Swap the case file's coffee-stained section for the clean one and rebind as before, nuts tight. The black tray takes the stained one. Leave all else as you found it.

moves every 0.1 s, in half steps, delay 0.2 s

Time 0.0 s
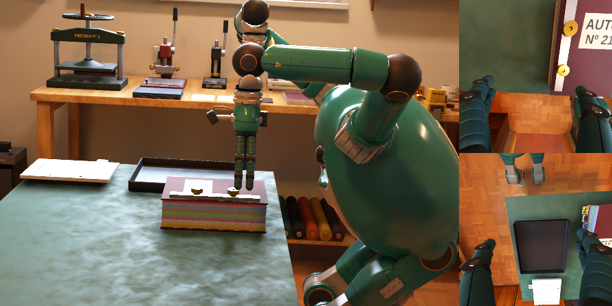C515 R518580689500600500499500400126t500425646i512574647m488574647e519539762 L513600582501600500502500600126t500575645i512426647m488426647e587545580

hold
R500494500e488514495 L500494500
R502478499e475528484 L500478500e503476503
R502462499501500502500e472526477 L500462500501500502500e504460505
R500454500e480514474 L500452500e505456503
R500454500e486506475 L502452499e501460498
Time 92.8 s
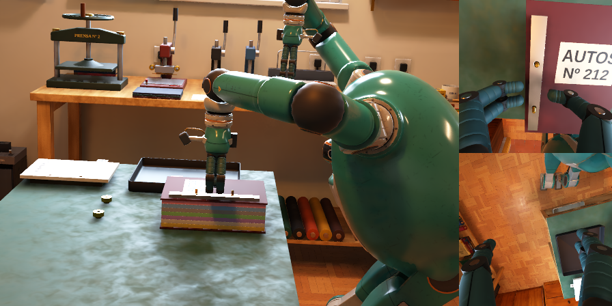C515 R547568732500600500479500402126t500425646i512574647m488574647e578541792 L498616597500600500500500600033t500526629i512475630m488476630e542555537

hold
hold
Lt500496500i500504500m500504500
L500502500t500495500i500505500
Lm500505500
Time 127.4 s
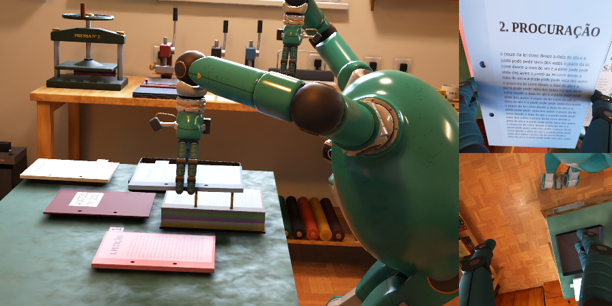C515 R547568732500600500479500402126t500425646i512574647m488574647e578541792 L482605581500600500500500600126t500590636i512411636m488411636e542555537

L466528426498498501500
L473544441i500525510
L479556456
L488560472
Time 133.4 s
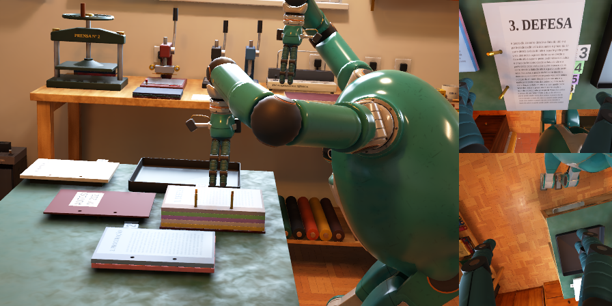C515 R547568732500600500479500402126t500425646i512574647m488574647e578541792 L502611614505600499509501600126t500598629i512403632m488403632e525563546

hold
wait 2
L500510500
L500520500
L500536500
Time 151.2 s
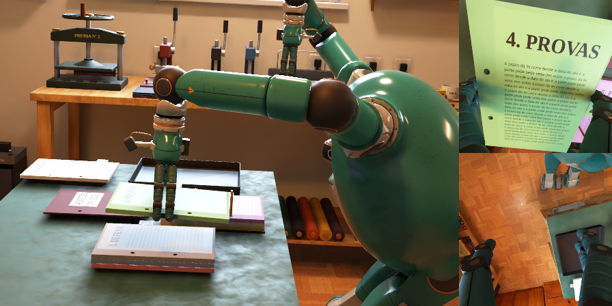C515 R547568732500600500479500402126t500425646i512574647m488574647e578541792 L473612557496600500491500600126t500590635i512412637m488410636e547553535

L500550500
L501534502
L501516502
L500504500
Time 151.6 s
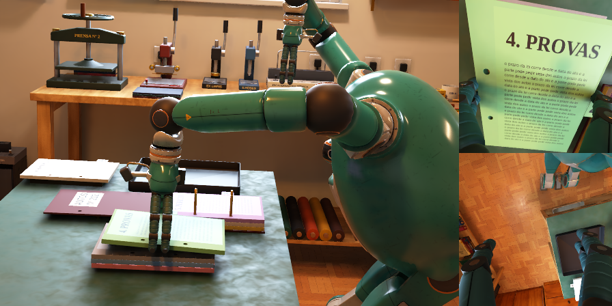C515 R547568732500600500479500402126t500425646i512574647m488574647e578541792 L472626555495600500490499600126t500590635i512412637m488410636e546555535

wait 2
L500500500t500487507i500512506m500509505
Lt500501500i500500501m500500501
Lt500501499i500499499m500498499
Lt500502498i500498498m500497498
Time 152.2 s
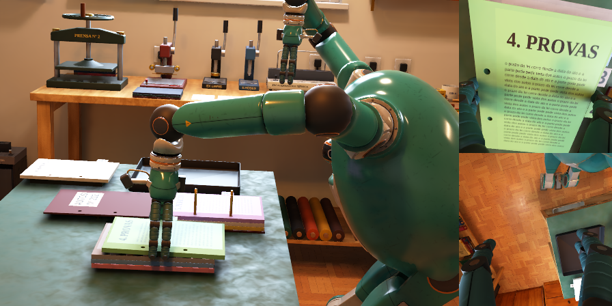C515 R547568732500600500479500402126t500425646i512574647m488574647e578541792 L472628555495600500490500600126t500591635i512412637m488410636e546555535

Lt500503497i500496497m500496497
Lt500505495i500492495m500495497
hold
Lt500503498
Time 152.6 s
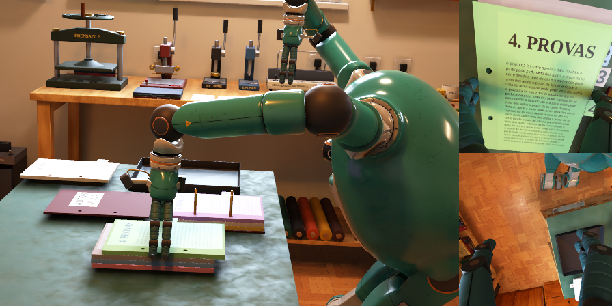C515 R547568732500600500479500402126t500425646i512574647m488574647e578541792 L472628555495600500490500600126t500594632i512408635m488406634e546555535

hold
Lt500501500
hold
L500502500
L500494500
L500482500
L501460502
L504436505
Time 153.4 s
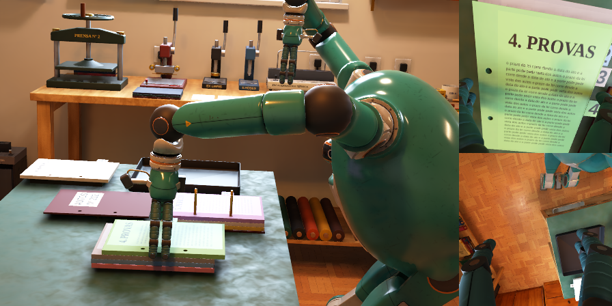C515 R547568732500600500479500402126t500425646i512574647m488574647e578541792 L472628555495600500490500600126t500598629i512403632m488403632e546555535

L509424518499502498500
L518426541
L528442563499504498500
L536466583499504498500
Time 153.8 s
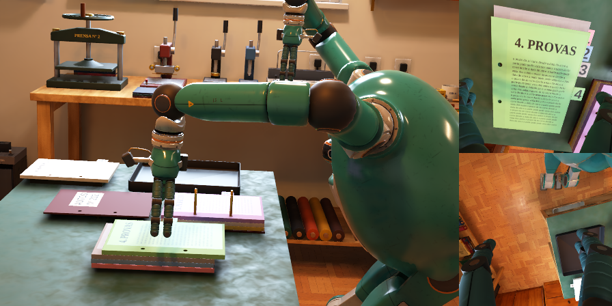C515 R547568732500600500479500402126t500425646i512574647m488574647e578541792 L473616557495600500491500600126t500598629i512403632m488403632e547553535

L542486594499504498500
L543496598501506498500
L543500600501506496500
L543502600501506496500e458518514
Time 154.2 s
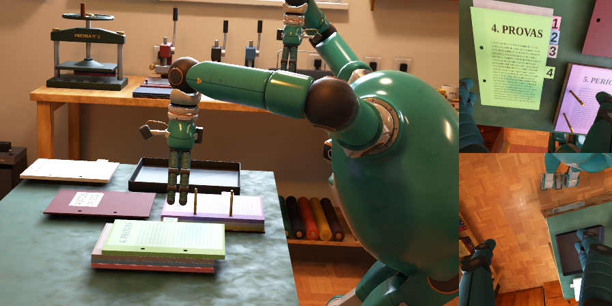C515 R547568732500600500479500402126t500425646i512574647m488574647e578541792 L480607573496600499493501600126t500598629i512403632m488403632e547552536

L541502600
L541498600501504498500
L542504594501506496500
L536506583501506498500
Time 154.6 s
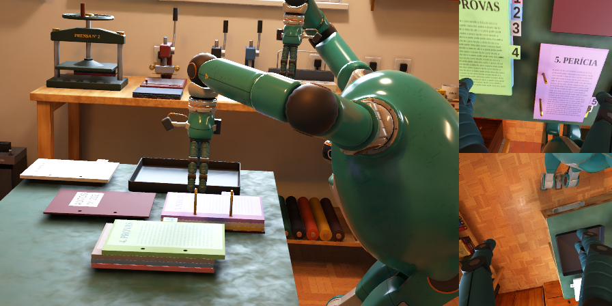C515 R547568732500600500479500402126t500425646i512574647m488574647e578541792 L489607595498600499497501600126t500598629i512403632m488403632e538556538

L526512561501504498500
L514520533
L506522513
hold
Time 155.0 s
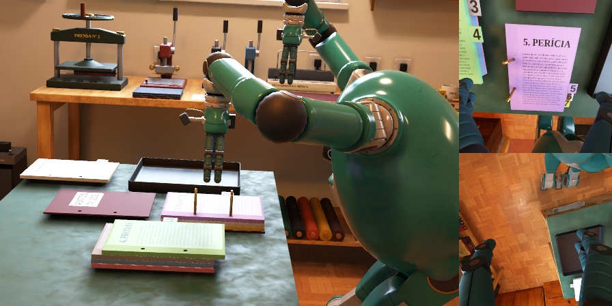C515 R547568732500600500479500402126t500425646i512574647m488574647e578541792 L497608613500600499501501600126t500598629i512403632m488403632e526561545

hold
hold
L500500500
hold
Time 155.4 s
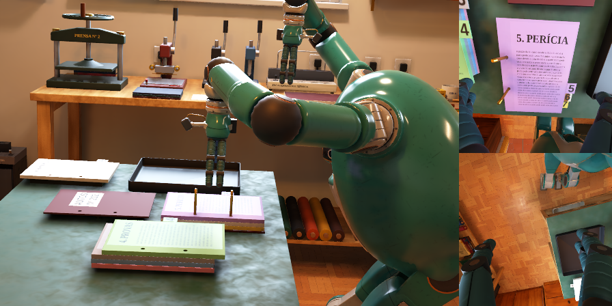C515 R547568732500600500479500402126t500425646i512574647m488574647e578541792 L498611615500600500501500600126t500598629i512403632m488403632e525563546

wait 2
L500508500
L500518500
L502532499
L502544499
L500554500
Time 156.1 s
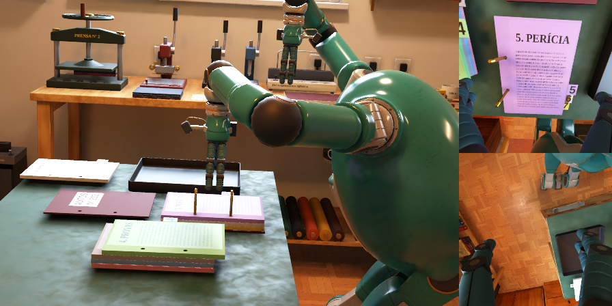C515 R547568732500600500479500402126t500425646i512574647m488574647e578541792 L498614615500600500501500600126t500598629i512403632m488403632e525563546

L500556500
L500554500
L500550500
L500538500
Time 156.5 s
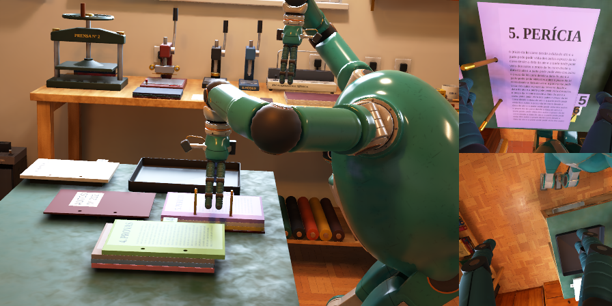C515 R547568732500600500479500402126t500425646i512574647m488574647e578541792 L498625614500600500501500600126t500598629i512403632m488403632e525567545

L500524500
L500510500
hold
hold
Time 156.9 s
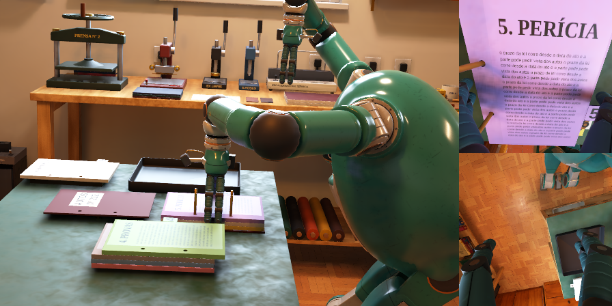C515 R547568732500600500479500402126t500425646i512574647m488574647e578541792 L498632614500600500501500600126t500598629i512403632m488403632e525570545

L498502501t500495504i500506503m500506503
L498502501500498500500
L500502500t500495504i500505503m500505503
Lt500495504i500501501m500505504
Lm500501500
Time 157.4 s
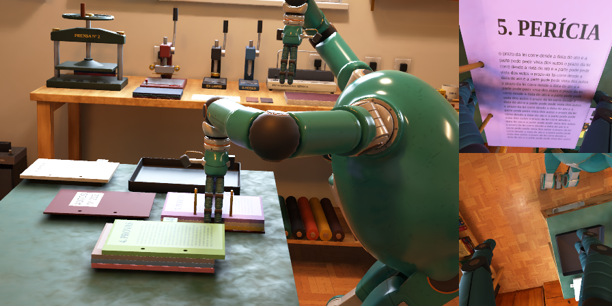C515 R547568732500600500479500402126t500425646i512574647m488574647e578541792 L498633614500600500501500600126t500594632i512408634m488408634e524570545

Lt500501500
L500502500t500489506i500511506m500510505
Lt500475511i500522510m500521510
Lt500464513i500530512m500528512
Lm500528511
Lt500466512i500529511m500529511
hold
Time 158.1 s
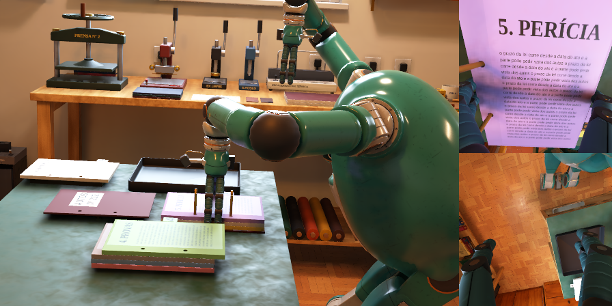C515 R547568732500600500479500402126t500425646i512574647m488574647e578541792 L498632615500600500501500600126t500589636i512410636m488410636e525570545

hold
L500502500500502500500
L498500501
L498498501
L498496501
L500494500
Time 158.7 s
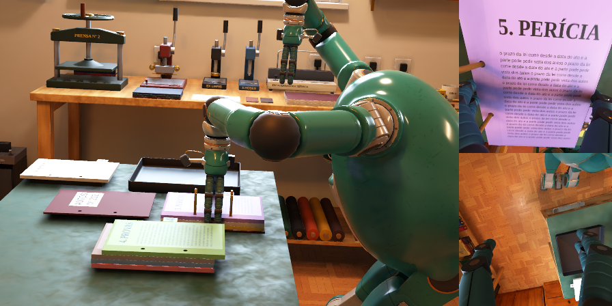C515 R547568732500600500479500402126t500425646i512574647m488574647e578541792 L498632614500600500501500600126t500589636i512411636m488411636e525570545

L500490500
L500480500
L500470500
L500456500t500467512i500528511m500528511
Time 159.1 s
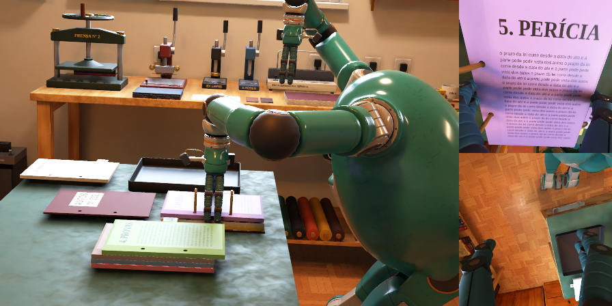C515 R547568732500600500479500402126t500425646i512574647m488574647e578541792 L498631615500600500502500600126t500589636i512411636m488411636e525570545

L500448500
L500444500
L500444500t500468512i500527511m500527511
L500446500
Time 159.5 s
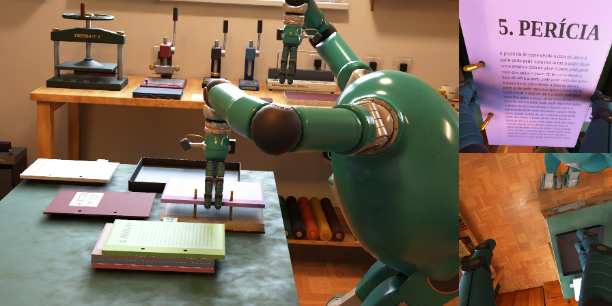C515 R547568732500600500479500402126t500425646i512574647m488574647e578541792 L498622614500600500502500600126t500590636i512411636m488411636e525567545

L499446498e502478501
L492448479
L479454456t500469512
L467472430
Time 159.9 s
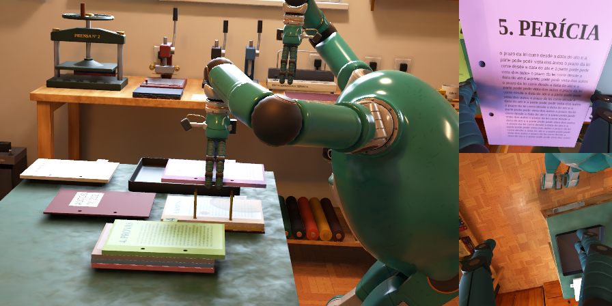C515 R547567732500600500479500402126t500425646i512574647m488574647e578541792 L497610614500600500502500600126t500590636i512411636m488411636e525563545

L458490412500498500500
L454498405
L453498403
L453498403498498501500
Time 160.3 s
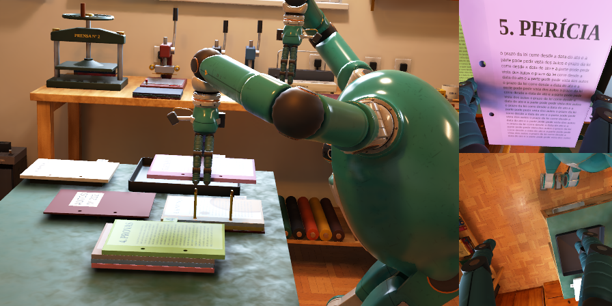C515 R547568732500600500479500402126t500425646i512574647m488574647e578541792 L490605598500600500501500600126t500590635i512411636m488411636e534558540

L453498403t500469511i500525510m500525510
L453500403
L454500405500498500500
L458510412t500467512i500527511m500528511
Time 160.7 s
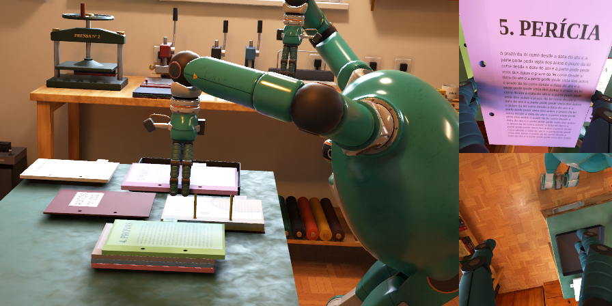C515 R547568732500600500479500402126t500425646i512574647m488574647e578541792 L479605577500600500500500600126t500590635i512411636m488411636e542555537

L463524423
L473544443
L481560464
L491564482
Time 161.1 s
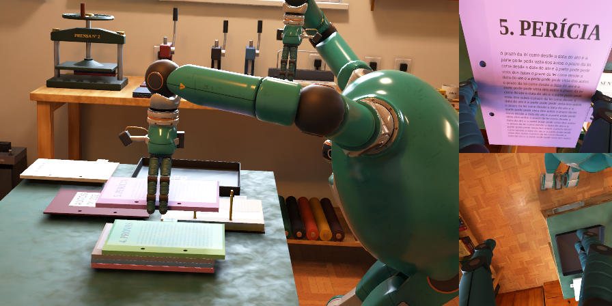C515 R547568732500600500479500402126t500425646i512574647m488574647e578541792 L471609559501600501499499600126t500590635i512412637m488412636e542556537

L496562495t500466513i500528511
L500550500
L501534502
L501516502t500466512i500526510
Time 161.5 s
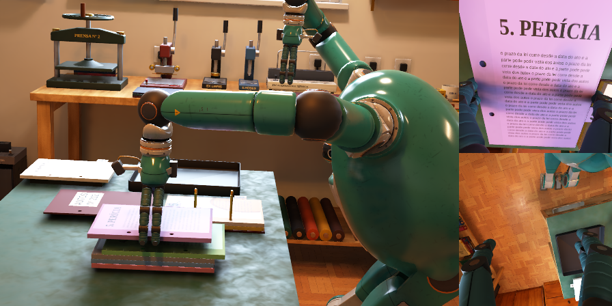C515 R547568732500600500479500402126t500425646i512574647m488574647e578541792 L469623555501600500499500600126t500590635i512412637m488412637e541558536

hold
L500498500t500468512i500525510m500526510
Lt500467512i500526510
L500498500t500475511i500519509m500520509
L500500500t500492504i500506503m500507503
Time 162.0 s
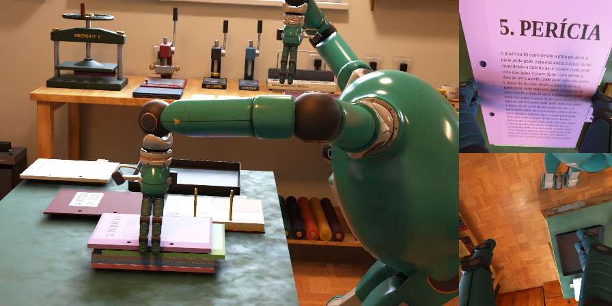C515 R547568732500600500479500402126t500425646i512574647m488574647e578541792 L469626555500600500499500600126t500590635i512412637m488412637e541559536

Lt500501500i500499500m500499500
Lt500502498i500498499m500498499
Lt500502497i500497498m500496498
Lt500504497i500495498m500495498
Lt500504497i500495497m500496498
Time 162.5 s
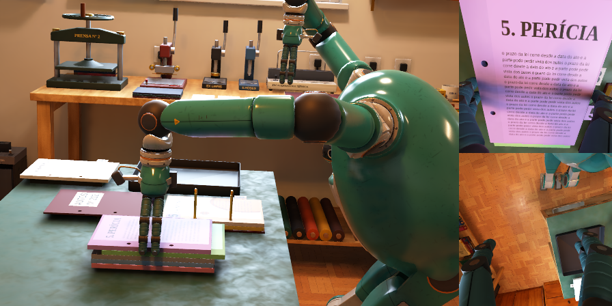C515 R547568732500600500479500402126t500425646i512574647m488574647e578541792 L469626555500600500499500600126t500593633i512410636m488410636e541559536

Lt500503498i500496498m500497498
Li500498498m500498498
Lt500501499i500498499m500498499
Lt500501499i500498499m500498499
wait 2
L500488500
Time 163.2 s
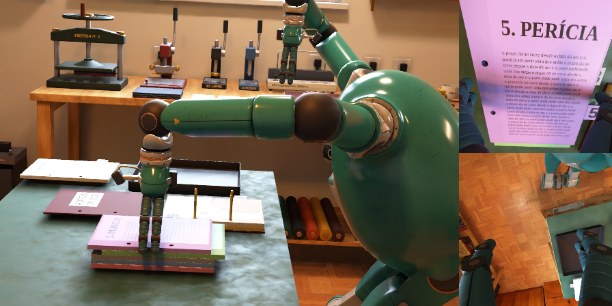C515 R547568732500600500479500402126t500425646i512574647m488574647e578541792 L469626555500600500499500600126t500597629i512402632m488403632e541559536

L501472502
L501448504
L507430510
L518428532
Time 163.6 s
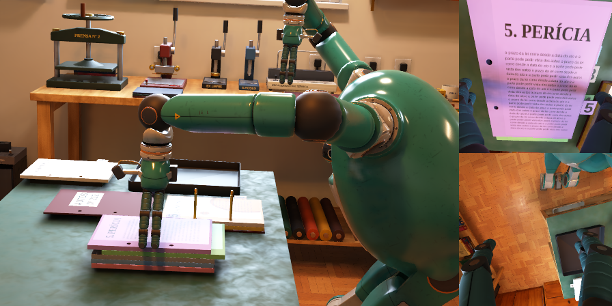C515 R547568732500600500479500402126t500425646i512574647m488574647e578541792 L469622556500600500499500600126t500598629i512402632m488403632e541558536

L529438556
L537462577
L543484592
L547498597500502500500
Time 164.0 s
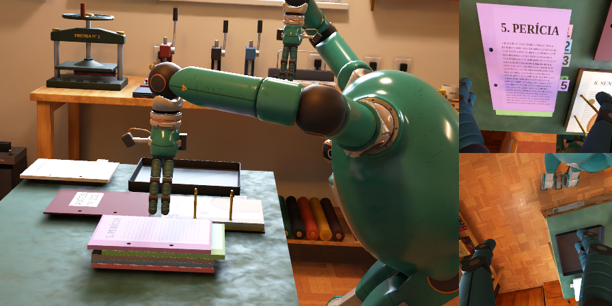C515 R547568732500600500479500402126t500425646i512574647m488574647e578541792 L473608564500600500499500600126t500598629i512402632m488403632e543555536

L547500597
L547502597
L547502597e467514514
L547500597502502499500e458514520
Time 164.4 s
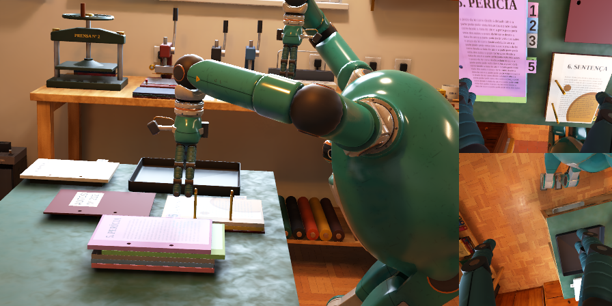C515 R547568732500600500479500402126t500425646i512574647m488574647e578541792 L483607585499600499500501600126t500598629i512402632m488403632e541556537

L545500597e450514527
L542504588e446520530
L536510573e449524531
L522518546e467518522
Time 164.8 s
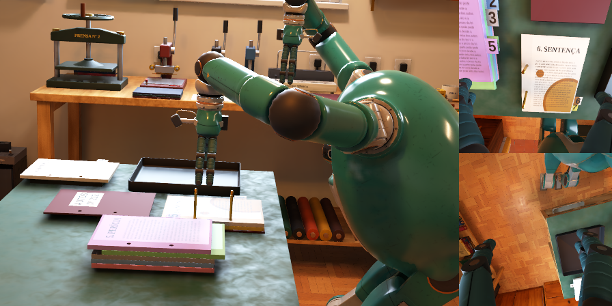C515 R547567732500600500479500402126t500425646i512574647m488574647e578541792 L493607606499600500501500600126t500598629i512402632m488403632e533559541

L508522521e486508510
L504516505
hold
L500500500500502500500
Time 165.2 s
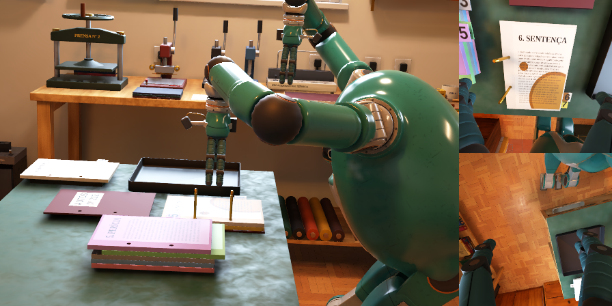C515 R547568732500600500479500402126t500425646i512574647m488574647e578541792 L497611615500600500501500600126t500598629i512402632m488403632e525562546

hold
hold
hold
L500510500
L500522500
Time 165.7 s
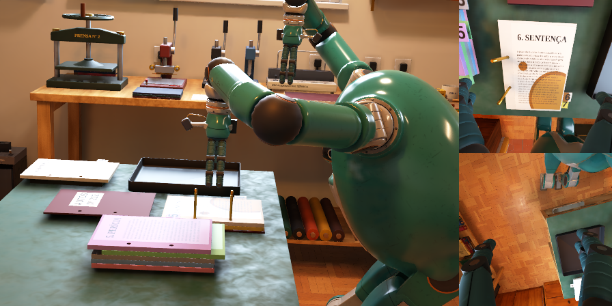C515 R547568732500600500479500402126t500425646i512574647m488574647e578541792 L498611615500600500502500600126t500598629i512402632m488403632e525563546

L500536500
L500548500
L500558500
L500560500
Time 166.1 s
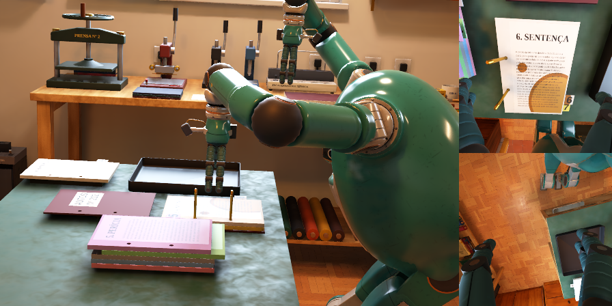C515 R547568732500600500479500402126t500425646i512574647m488574647e578541792 L498616615500600500502500600126t500598629i512402632m488403632e525564545

L500558500
L500554500
L500542500
L500526500
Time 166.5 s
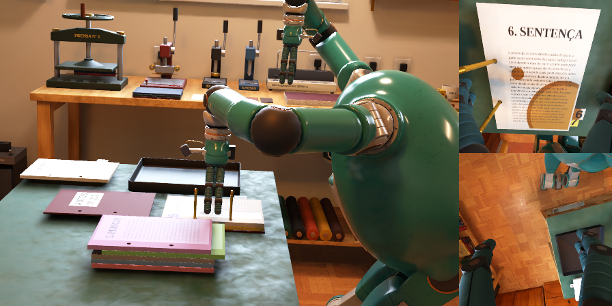C515 R547568732500600500479500402126t500425646i512574647m488574647e578541792 L498628614500600500502500600126t500598629i512402632m488403632e525568545

L500512500
L500504500
hold
hold
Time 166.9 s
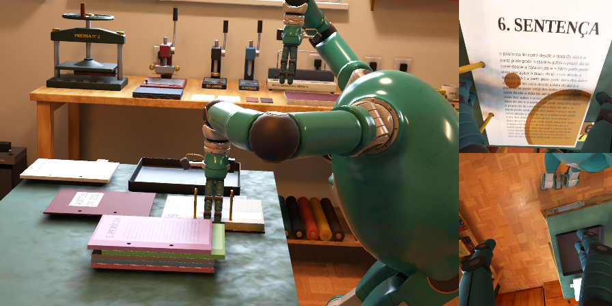C515 R547568732500600500479500402126t500425646i512574647m488574647e578541792 L498635614500600500502500600126t500598629i512402632m488403632e524571545

Lt500497503i500503502m500505503
L498500501t500491508i500511507
Lm500505503
L501502502t500495504i500503501m500504503
Lt500500499i500495497m500504503
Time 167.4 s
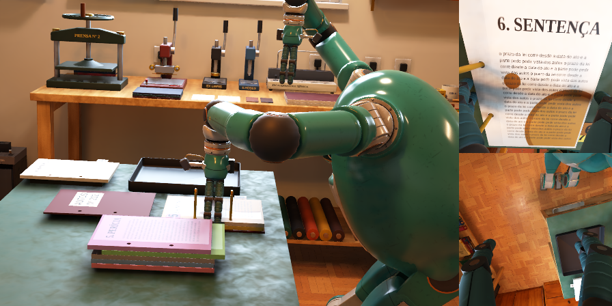C515 R547568732500600500479500402126t500425646i512574647m488574647e578541792 L498635614500600500502500600126t500595632i512405634m488406634e524571545

L500502500499500498500t500493504i500501500m500503501
Lt500479510i500513507m500513506
Lt500465514i500523512m500524511
Lt500461513i500525511m500528512
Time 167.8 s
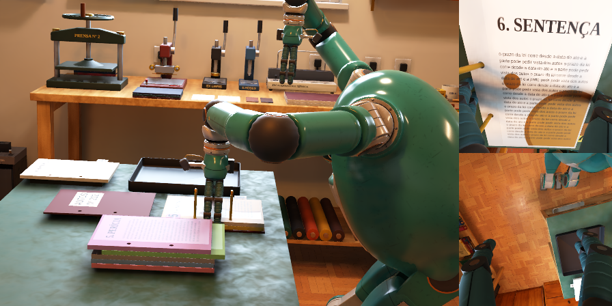C515 R547568732500600500479500402126t500425646i512574647m488574647e578541792 L498635615500600500502500600126t500590635i512407635m488408635e524571545

Lt500461513i500526511m500529512
Lt500464512i500524510m500528511
Lt500466512i500523510m500527511
Lt500469512i500521510m500525511
L500502500t500470511i500519509m500523510
L499500502498502501500t500472511i500518509m500522510
Lt500475510i500516508m500520509
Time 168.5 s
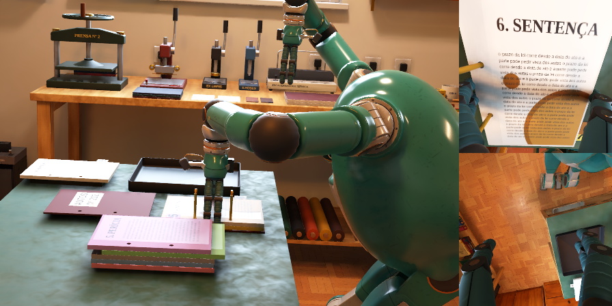C515 R547568732500600500479500402126t500425646i512574647m488574647e578541792 L498634615500600500502500600126t500588637i512409635m488409635e524571545

L500498500t500477510i500515508m500519509
L500494500t500478509
L500490500i500514507
L501480502t500479509
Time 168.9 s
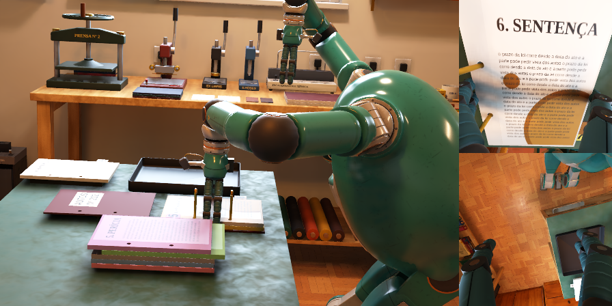C515 R547568732500600500479500402126t500425646i512574647m488574647e578541792 L497634615500600500502500600126t500588637i512408635m488409635e524571545

L500472500t500476510i500517508m500521510
L500458500t500473511i500519510m500523511
L500448500i500519509m500524511
L500444500
